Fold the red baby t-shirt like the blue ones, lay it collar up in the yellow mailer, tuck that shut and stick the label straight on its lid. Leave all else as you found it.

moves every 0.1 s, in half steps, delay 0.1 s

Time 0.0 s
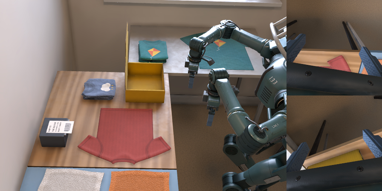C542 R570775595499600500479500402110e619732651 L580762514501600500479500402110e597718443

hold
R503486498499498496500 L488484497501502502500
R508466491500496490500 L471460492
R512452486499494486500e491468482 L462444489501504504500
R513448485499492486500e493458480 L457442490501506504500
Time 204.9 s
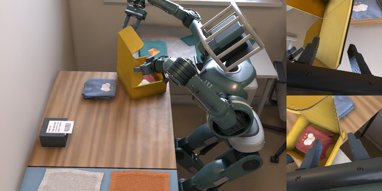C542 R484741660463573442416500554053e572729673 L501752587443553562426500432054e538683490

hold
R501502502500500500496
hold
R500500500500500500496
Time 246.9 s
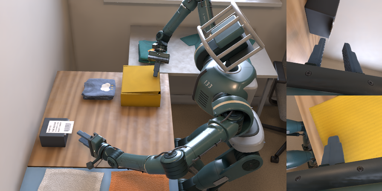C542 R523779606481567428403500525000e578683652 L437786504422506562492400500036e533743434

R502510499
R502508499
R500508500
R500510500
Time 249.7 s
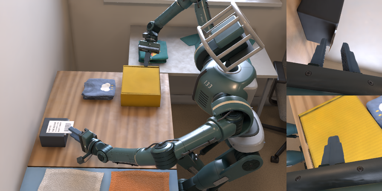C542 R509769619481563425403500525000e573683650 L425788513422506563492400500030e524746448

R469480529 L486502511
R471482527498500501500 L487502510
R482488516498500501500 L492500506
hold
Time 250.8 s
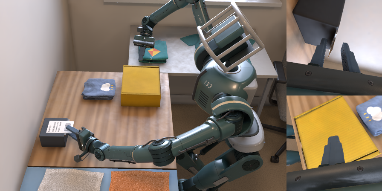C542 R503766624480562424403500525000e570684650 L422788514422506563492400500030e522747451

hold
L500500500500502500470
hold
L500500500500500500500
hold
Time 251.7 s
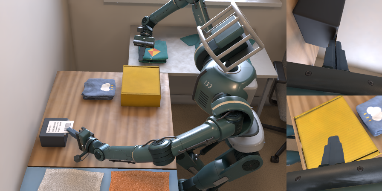C542 R503766624480562424403500525000e570684650 L422788514423507563492400500000e522746451

hold
hold
hold
L502498499
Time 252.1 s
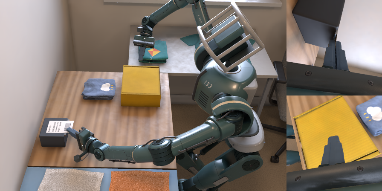C542 R503766624480562424403500525000e570684650 L422788514423506563492400500000e522747451

L504494499
L506492498
L506492498
L504492499
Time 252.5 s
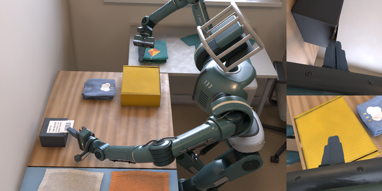C542 R503766624480562424403500525000e570684650 L423787514423506563492400500000e523746449

L506492501
L506492501
L504492502499500498500
L504490499
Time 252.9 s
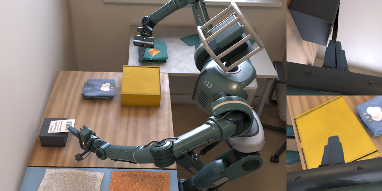C542 R503766624480562424403500525000e570684650 L424786514423507563492400500000e524745448

L507490500
L507492500
L507492500
L508492501
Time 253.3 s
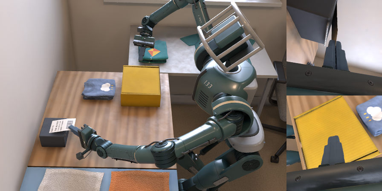C542 R503766624480562424403500525000e570684650 L425784514423507563491400501000e525744446

L507492500
L507492500
L507492500
L507490500
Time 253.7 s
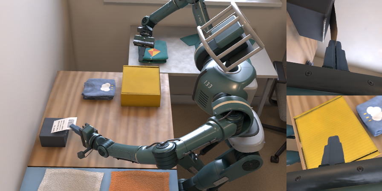C542 R503766624480562424403500525000e570684650 L427782514423507563491400501000e526743444

L507490500
L507490500
L508492501
L508492501
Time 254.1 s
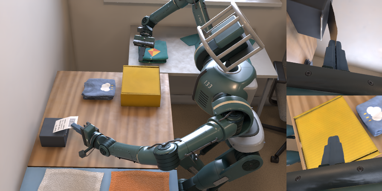C542 R503766624481562424403500525000e570684650 L429780514423507563491400501000e527742442

L507492500
hold
hold
hold
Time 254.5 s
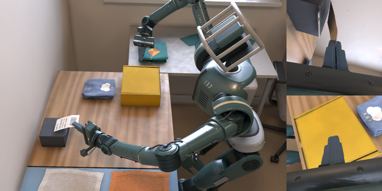C542 R503766624480562424403500525000e570684650 L430778514423507563491400501000e527742441

L516494518e500492500
Re504502505 L534488534e504488495
Re508506504 L542484541e504484495
L542488541
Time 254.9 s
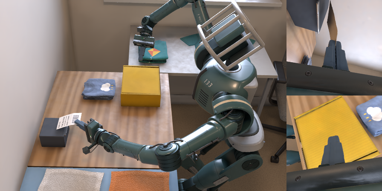C542 R503766624481562424403500525000e570685651 L434777519422507563491400501000e528740440

L542480541500500500500
L543484543
L542484541500502497500
L542484541e494468512
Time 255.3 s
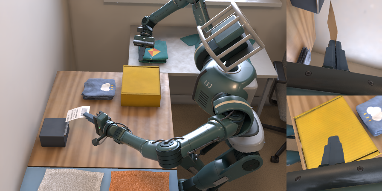C542 R503766624481562424403500525000e570684651 L443773528422508563491400501000e527734441

L540484540e490466520
L540484542
L540486542
L542486541500500497500
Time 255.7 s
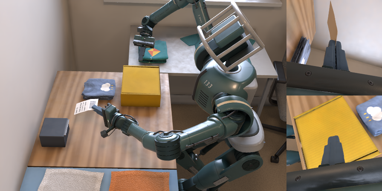C542 R503766624481562424403500525000e570684651 L452770536423508563490401500000e526728445

L546490543
L549494548
L550498550e485482537
L552498551499502498500
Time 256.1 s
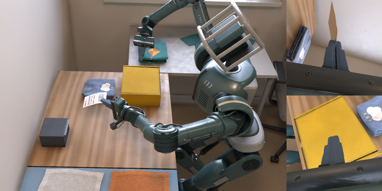C542 R503766624481562424403500525000e570685651 L462768546423509563488401500000e523724451

L552496551
L550496550
L550498550502500499500
L550498550e485496547
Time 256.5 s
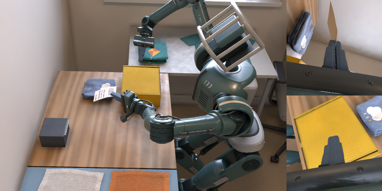C542 R503766624481562424403500525000e570685651 L473767556423510563488401501000e520722459

L550498550500500497500e486494551
L552498551e487496553
L552498551e488500557
L550498550502502499500e491502557
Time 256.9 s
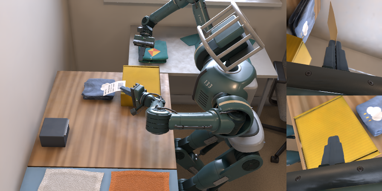C542 R503766624480562424403500525000e570685651 L483767567423511563486401501000e517721471

L550496550
L550498550500500497500
L550498550
L550498550
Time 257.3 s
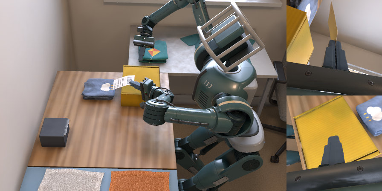C542 R503766624480562424403500525000e570685651 L494766578424512564485401500000e516722483

L552498551500502500500e501502564
L549498548500502497500
L540500540
L530506530
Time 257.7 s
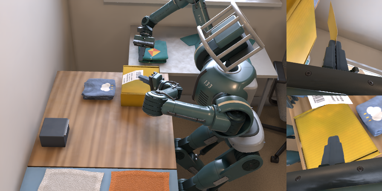C542 R503766624480562424403500525000e570685651 L505766588424513564484401500000e516724495

L525508523
L525508523
L524508525
L524508525
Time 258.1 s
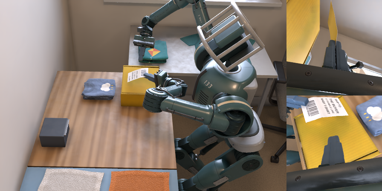C542 R503766624481562424403500525000e570685651 L510767593424513564484401500000e517727502

L525508523
L525508523499500498500
L524508525
L524508525
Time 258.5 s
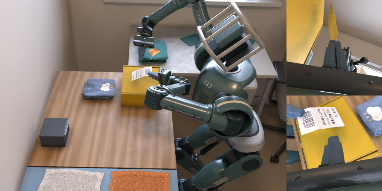C542 R503766624480562424403500525000e570685651 L515769599424513564483401501000e519730509

L515506513e503520513
L505502504e501510504
Le500500500
hold
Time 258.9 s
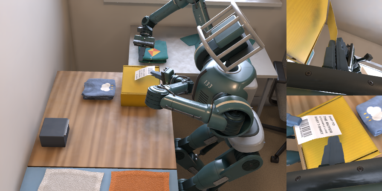C542 R503766624480562424403500525000e570684651 L518770601424513564483401501000e519732511

hold
L500500500
R499500498 L500502500
R498502494 L500504500502500499500e499510498
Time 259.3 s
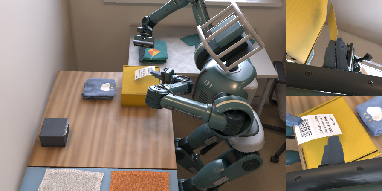C542 R503766624481562424403500525000e570684651 L518770601425513564483401501000e519732511

R497506490 L498506501e498516497
R497506490e495500494 L498506501e498518494
R497506490503500500500e497502492 L498508501e498518494
R497504490e498502494 L500508500e498518494
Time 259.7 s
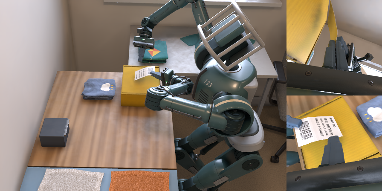C542 R503767622480562424403500525000e569684650 L518772601425513564483401500000e519736510

R497502490 L500504500e498516497
R498506491 L500506500
R497506490 L498506501
R497506490 L498508501
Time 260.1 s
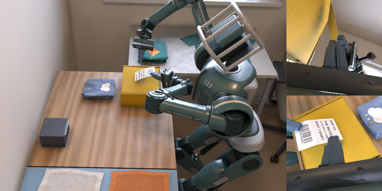C542 R502768620480563425403500525000e568684650 L518773601425513564483401500000e518738510

R496506491502500499500 L500508500
R496506491 L500506500
R497504490 L498506501e498516494
R498504491 L498506501e499518496
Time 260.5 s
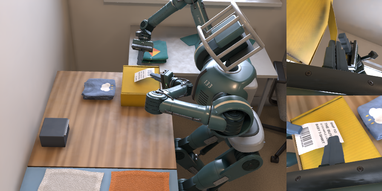C542 R501769618481564425403500525000e567684650 L518774601425513564483401500000e518740510

R498506491503500500500 L500506500e498516494
R497506490 L500506500e499516496
R499506488 Le500516497
R498506491 L500504500
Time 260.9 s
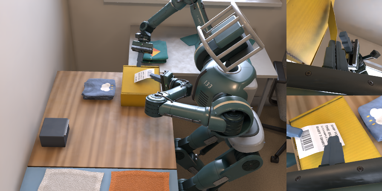C542 R501770616481565426403500525000e566684649 L518776602425513564483402500000e518743509

R500508493 L502504499
R498508491 L502506499
R500506490 L502506499
R500506490502500499500 L501506502
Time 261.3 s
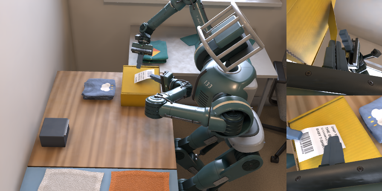C542 R500772614481565426403500525000e565685649 L518777601425513564483401500000e518744509

R498506491 L501504502
R498506491 L500504500
R498508491 L500504500
R500508490 L500506500
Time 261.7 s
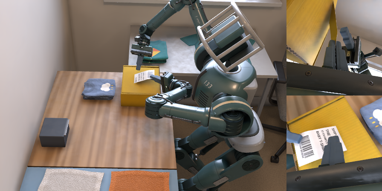C542 R500773612481565427403500525000e564685648 L518777601425513564483401500000e519745509

R500508490 L502506499
R498506491503500500500 L502504499
R498506491 L500504500
R498506491 L500504500
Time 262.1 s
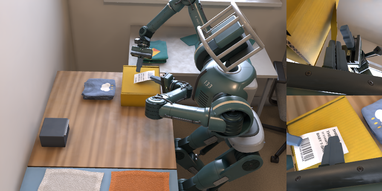C542 R500775610481566427403500525000e563685648 L518779601425513564483402500000e519745509

R498506491 L501506502
R500506490 Le500512497
R500506490 L502504499
R498508491 L500506497e500516493
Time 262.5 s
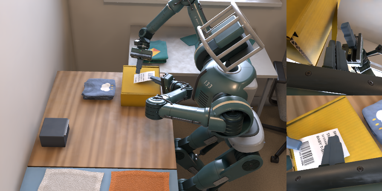C542 R500776608481566427403500525000e562685648 L518779602425513564483402500000e519747509

R498508491502500499500 L500506500e501518494
R498506491 L500504500e501516494
R500504493 Le502510499
L501502502
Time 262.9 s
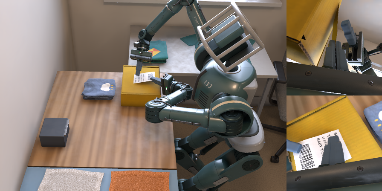C542 R499778606482567428403500525000e560686647 L518781601425513564483402500000e519750508

hold
L500500500
hold
R499502498
R499506498
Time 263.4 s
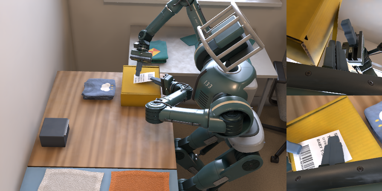C542 R499778606482567428403500525000e560686647 L518781601425513564483402500000e519750508

R500508500
R500508500
R500508500
R500508500
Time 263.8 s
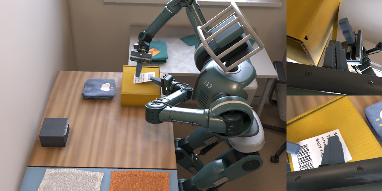C542 R499780605482567428403500525000e559687648 L518781601425513564483402500000e519750508

R500510500
R500510500
R500508500
R498508501
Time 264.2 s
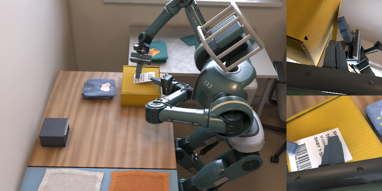C542 R499782605482567428403500525000e559688648 L518781601425513564483402500000e519750508

R498508501
R500508500
R500508500
R500512500
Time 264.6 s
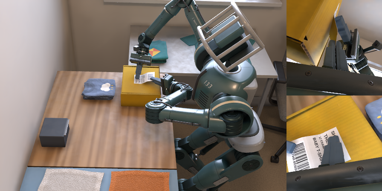C542 R499783605481567428403500525000e558689649 L518781601425513564483401500000e519750508

R500514500
R501500502
hold
hold
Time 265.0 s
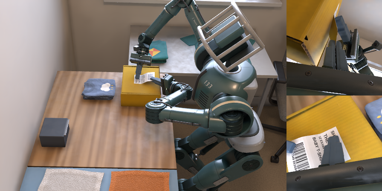C542 R499783606481567428403500525000e558689649 L518781601425513564483402500000e519751508

hold
hold
hold
R500502500
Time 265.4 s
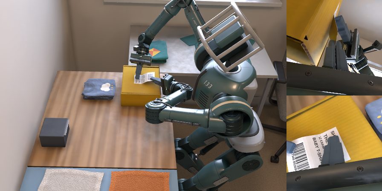C542 R499783605481567428403500525000e558689649 L518781601425513564483402500000e519750508

R501504502
R501506502
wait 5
L498498501500500500514
L497494500
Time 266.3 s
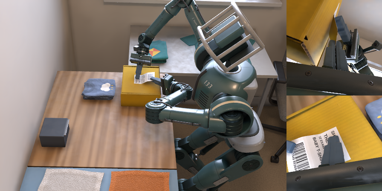C542 R499783606481566428403500525000e558689649 L518781601425513564483402500002e519750508

L496492501
L496494501
hold
L499498498
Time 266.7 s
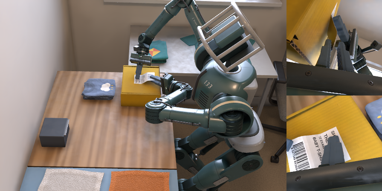C542 R499783606481566428403500525000e558689649 L518779601425513564483402500014e519750507

L503498490
L504500482
L506500478
L506500478
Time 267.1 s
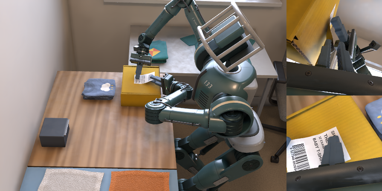C542 R499783606481566428403500525000e558689649 L519779599425513564483401500014e518750505

L506500478
L506500478
L507498480
L505498476500500500510
